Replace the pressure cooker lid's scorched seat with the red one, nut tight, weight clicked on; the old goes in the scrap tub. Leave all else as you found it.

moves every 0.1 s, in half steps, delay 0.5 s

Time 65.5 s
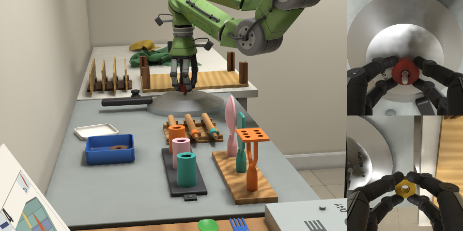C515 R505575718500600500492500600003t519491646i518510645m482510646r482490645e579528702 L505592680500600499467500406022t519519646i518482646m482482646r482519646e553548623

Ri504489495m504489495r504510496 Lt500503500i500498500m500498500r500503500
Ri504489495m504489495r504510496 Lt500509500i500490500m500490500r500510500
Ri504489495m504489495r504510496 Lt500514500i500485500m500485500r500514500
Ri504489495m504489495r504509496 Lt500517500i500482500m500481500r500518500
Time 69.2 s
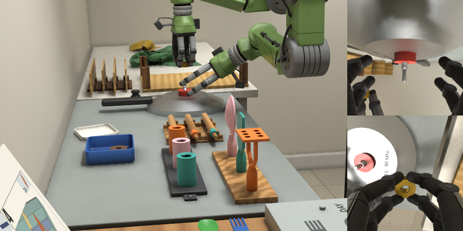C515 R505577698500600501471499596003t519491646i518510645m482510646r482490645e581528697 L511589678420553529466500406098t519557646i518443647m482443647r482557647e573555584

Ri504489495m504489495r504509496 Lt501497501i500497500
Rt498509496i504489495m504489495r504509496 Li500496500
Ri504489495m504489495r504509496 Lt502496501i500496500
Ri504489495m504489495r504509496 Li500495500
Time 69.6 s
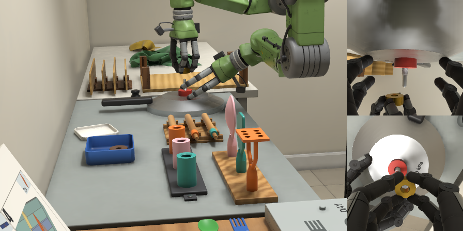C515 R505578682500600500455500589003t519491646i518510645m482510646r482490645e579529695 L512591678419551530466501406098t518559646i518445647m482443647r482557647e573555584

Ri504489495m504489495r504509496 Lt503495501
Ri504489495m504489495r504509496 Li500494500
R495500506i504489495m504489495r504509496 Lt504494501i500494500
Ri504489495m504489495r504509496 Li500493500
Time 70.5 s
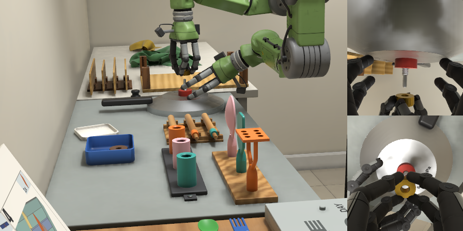C515 R505578680500600500453500589003t519491646i518510645m482510646r482490645e579529695 L512591678419551530466502406098t517559646i518445646m482443647r482557647e573555584

R498522504i504489495m504489495r504509496
R498524504i504489495m504489495r504509496 Li500491499
R498526504i504489495m504489495r504509496 Lt504493500
R498530504i504489495m504489495r504509496
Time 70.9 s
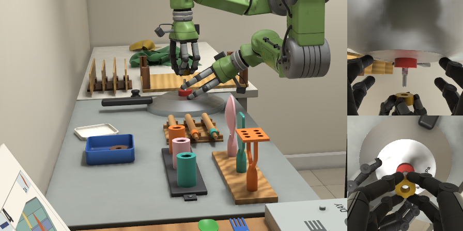C515 R505578680500600500453500588003t519491646i518510645m482510646r482490645e579529694 L512591678419551529466501406098t518558647i518445647m482443647r482557647e573555584

R500532502i504489495m504489495r504509496
R500526502i504489495m504489495r504509496 Lt504492501i500491499
R498516504i504489495m504489495r504509496
R498508504i504489495m504489495r504509496
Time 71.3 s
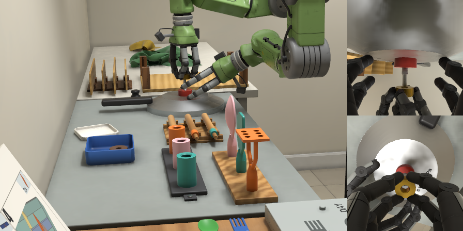C515 R505583680500600500453500588003t518491646i518510645m482510646r482490645e579531695 L512591678419551530466501406098t518558647i518444647m482443647r482557647e573555584

Ri504489495m504488495r504509497 Lt504493500i500491498
Ri504489495m504488495r504509497
Ri504489495m504488495r504509497 Li500491498
R498500500500518500500i504489495m504488495r504509497 Lt503493501
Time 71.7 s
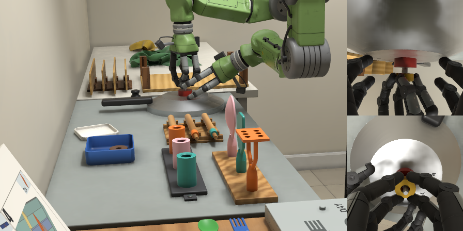C515 R505588680500600500453500588003t518491646i518510645m482510646r482490645e579534695 L512591678419551530466501406098t518558647i518444647m482443647r482557647e573555584

R498500500500560500500i504488495m504488494r504509496
R496502500500596500500i504488495m504488494r504508496
R496502500500612500500i504488495m504487494r504508496
R498500500500616502500i504488495m504487495r504508497 Lt503494501
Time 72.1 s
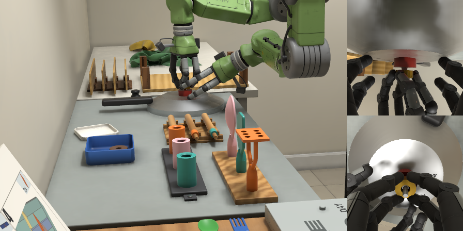C515 R505589681500600500453500588003t518491646i518510645m482510646r482491645e580534695 L512591678419551529466500406098t519557646i518443646m482443647r482557647e573555584

R498500500500616502500t499508496i504488495m504487495r504508497 Li500493499
R498502498498616500500i504488495m504487495r504508497 Lt503495501
R498502498498616500500i504488494m504487494r504507497
R498500498498616500500i504488494m504487494r504507497 Li500494500
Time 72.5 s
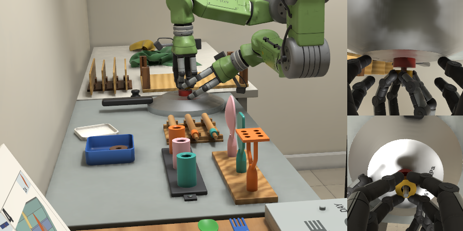C515 R505589681500600500499500600003t518492646i518510645m482511646r482491645e579536695 L512591678419551529466500406098t519556646i518442646m482443647r482557647e573555584

R498500498500616500500i504488494m504487494r504507497
R498502498500616498500i504487495m504487495r504507497 Lt503496501
R496500496498616500500i504488495m504487495r504508497
R496500496498616500500i504488495m504488495r504508497 Li500494500
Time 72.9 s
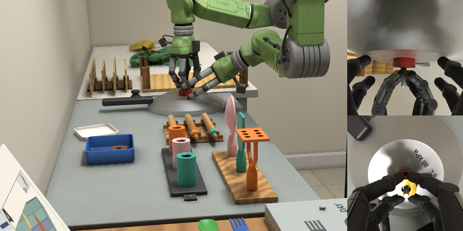C515 R505589681499600500573500568003t518492645i518511646m482511646r482492645e579540695 L512591678419551529466500406098t519556647i518442646m482443647r482557647e573555584

R498500496498616500500i504488495m504488495r504508497
R496500498500616500500i504488495m504488495r504508497 Li500494499
R496500498500616498500i504488495m504489495r505508497
R496500498498616500500i504489495m504489495r505509496
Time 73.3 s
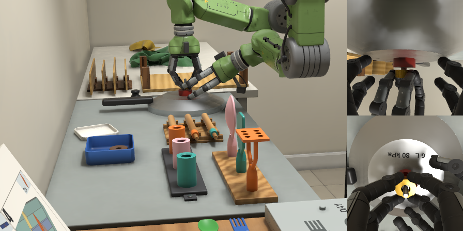C515 R505589681500600500600500491003t519492645i518511645m482510645r482491645e579543695 L512591678419551529466500406098t518556647i518442647m482443647r482557647e573555584

R496502498498614500500i504489495m504489495r505509496
R496502498498614500500i504489495m504489495r505509496 Lt503496500
R498500498498616500500i504489495m504489495r505509496
R498500498500616500500i504489495m504490495r505509496
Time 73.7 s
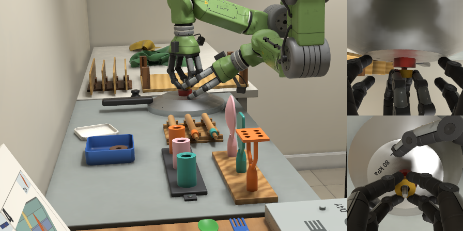C515 R505589681499600501560501420003t519491646i518510645m482510645r482491645e578546694 L512591678419551530466500406098t518557647i518443647m482443647r482557647e573555584

R496502498500616498500i504490496m504490496r505510496
R498500498498616500500i504490496m504490496r505510496
R498500498498616500500i504490496m504490496r504510496
R498502498498616500500t499506498i503494498m503494498r503506498
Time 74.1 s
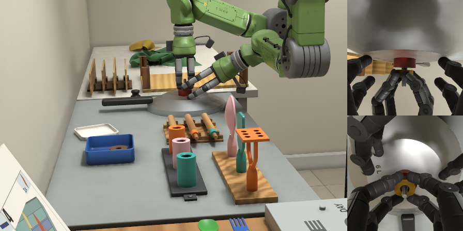C515 R505589681499600500483500402003t519491646i518509645m482509645r482490645e577549694 L512591678419551530466500406098t518557647i518443646m482443647r482557647e573555584

R498502498498616500500t500501500i500499500m500499500r500501500e496504500 Lt504496501
R498502498500598500500t500499500i500501500m500501500r500499500
R498502498500556500500t500499500r500498500 Li500495500
Rt500498499i500502499m500502499
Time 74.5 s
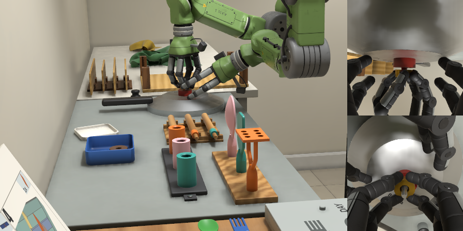C515 R505589681500600501415500447003t519490646i518509645m482509646r482490645e576552694 L512591678419551530466500406098t518557646i518443646m482443647r482557647e573555584

R498502498498504500500t500497499i500502499m500502499r500497500
Rt500492500i500508500m500507500r500492501
Rt499491501i500510501m500509501r500490501
Rt499494501m500509501r500490501
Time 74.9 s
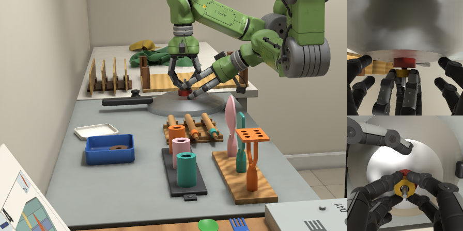C515 R505589681500600501401500517005t519489646i518510646m482511646r482489646e576552694 L512591678419551530466500406098t518557647i518443646m482443647r482557647e573555584

Rt500498501i500504501m500507501r500496501
Ri500501501m500501500r500501500
R498500504500484500500m500499500
R498500504500444500500i500499500m500498500
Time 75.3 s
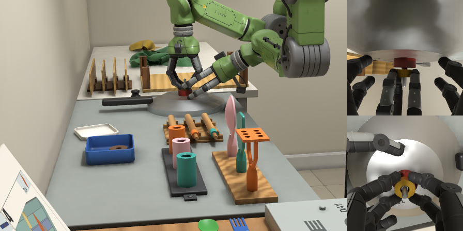C515 R505589681500600500402500521015t519483646i518515645m482515645r482484646e576553694 L512591678419551530466500406098t518557647i518443647m482443647r482557647e573555584

R500500504500410500500
R500500504500396500500 Lt503498501i500497500
R500498502500394498500 Lt503499501
R498500502500394498500 Lt503499500
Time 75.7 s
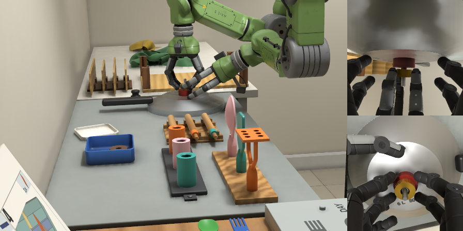C515 R505589680500600500402500520025t519480647i518521646m482522646r482478647e576552694 L512591678419551529466500406098t518556647i518442647m482443647r482557647e573555584

R498502502500394500500 Li500498500
R498502502500394500500e508482501 Lt504500500e502502496
R498502502500394500500 Lt504500500i500499500
R498500502500394500500 Lt504501500
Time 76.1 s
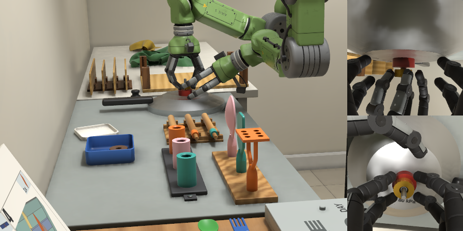C515 R505589681500600500409500458024t519480647i518520646m482520646r482480646e576551694 L512591678419551529466500406098t518555647i518441647m482443647r482557647e573555584

R498500502500394500500
R500500500500394500500 Lt504501500i500499500
R498502500500394500500 Li500501500
R498502500500394500500 Lt504502500
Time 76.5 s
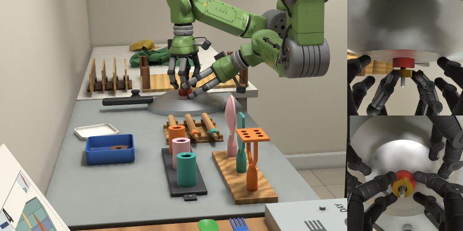C515 R505589681500600500465500406024t519480647i518520646m482520646r482480646e577547694 L512591679419551530466500406098t518555647i518441647m482443647r482557647e573555584

R498500502500394500500
R498500502500394500500
R498500502500394500500
R498502500500394500500 Lt504502500i500501501
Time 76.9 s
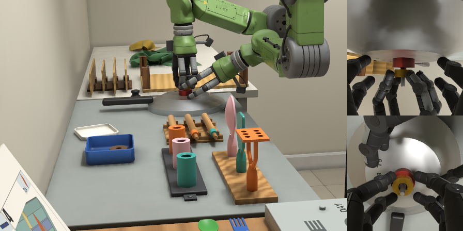C515 R505589681500600500541500409024t519480647i518520646m482520646r482480646e578545694 L512591679419551530466500406098t518556647i518441646m482443647r482557647e573555584

R498502500500394500500
R500502502500394500500
R498500502500394500500 Li500501501
R498500502500396500500
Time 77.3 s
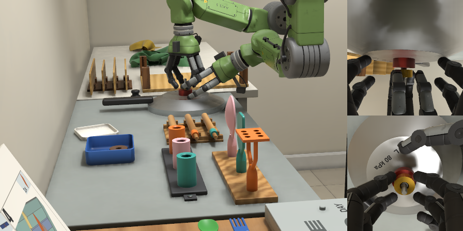C515 R505589681500600500593500463024t519480647i518520646m482520646r482480646e579542695 L512591679419551530465500406098t518556647i518442646m482443647r482557647e573555584

R498500500500394500500t500505500i500496500m500496500r500504500 Li500501501
R498502500500394500500t500506499r500505500
R498502500500394500500t500506499i500496500m500496500
R498500500500394500500t500505500i500495500m500495500r500505500 Li500501501
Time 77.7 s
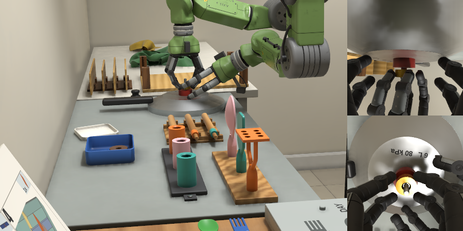C515 R505589681500600500592500539024t519480647i518520646m482520646r482480646e579539695 L512591679419551530465500406098t518557647i518442646m482443647r482557647e573555584

R500500502500410500500i500501500m500499500r500504500
R498502502500450500500t500501499i500496498m500496498r500504498 Li500501501
R496502502500484500500t500504497i500491496m500492496r500508496
Ri500490496m500491496r500508496
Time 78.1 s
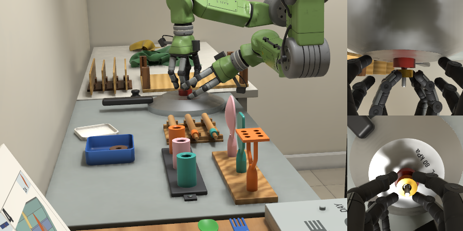C515 R505589681500600500539500592017t519484646i518517646m482517646r482483647e579536695 L512591679419551530465500406098t518557647i518443646m482443647r482557647e573555584

R498500500500518500500t500503499i500494498m500494498r500504498
R498500500500560500500i500494498m500494498r500505498
R498500500498596500500i500494498
R498500500498612500500t499503498i500493497m500493497r500505498
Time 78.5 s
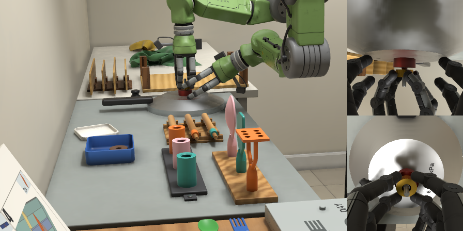C515 R505589681500600500489500599011t519488646i518515646m482514646r482488646e580535695 L512591679419551530465501406098t518557647i518443647m482443647r482557647e573555584

R498500500500614500500t499504498i500492497m500492497r500507498 Li500499501
R498500500500614500500t500505498i500491497m500491497r500508497
R498500500500614500500i500491496m500490496r500509496 Lt504499501
R498500500500616498500 Li500499500
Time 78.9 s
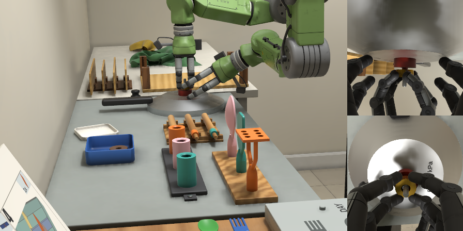C515 R505589681500600500516500599007t519489645i518512645m482512645r482490644e580536695 L512591679419551530465501406098t518558646i518444647m482443647r482557647e573555584

R498500500500614498500
R498500500500614500500t499505498 Li500498500
R498500500500614500500 Li500498500
R498500500500614500500 Lt504498500
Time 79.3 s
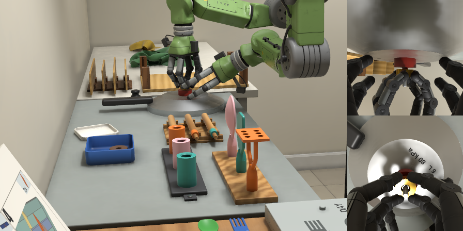C515 R505589681499600500584501555005t519490645i518511645m482511645r482491644e579540695 L512591679419551530465501406098t518558646i518444647m482443647r482557647e573555584

R498500500500614500500 Li500497500
R498498500500614500500
R498500500498614500500
R498500500498614500500 Lt504498500i500497500
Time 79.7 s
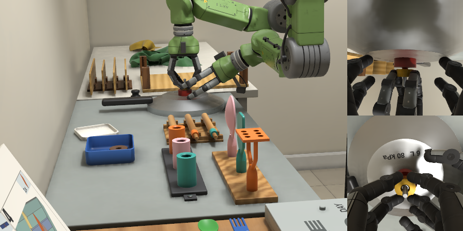C515 R505589681500600500597500475004t519490645i518510644m482510644r482490644e579543695 L512591679419551530465500406098t518558647i518444647m482443647r482557647e573555584

R498498500500614498500
R498500500500614498500 Lt504497500
R498500500500614500500 Li500497500
R498498500500616500500
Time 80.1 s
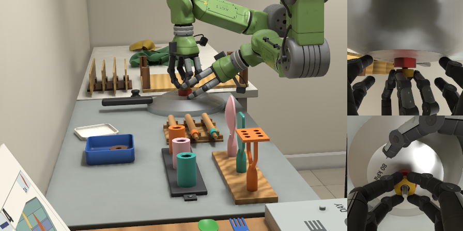C515 R505589681499600500546501411004t519490645i518510644m482510644r482490644e578546694 L512591679419551530466500406098t518558647i518444647m482443647r482557647e573555584

R498500500500616500500 Li500497500
R498500500498614500500
R498498500498614500500
R498500500500614500500 Li500496500
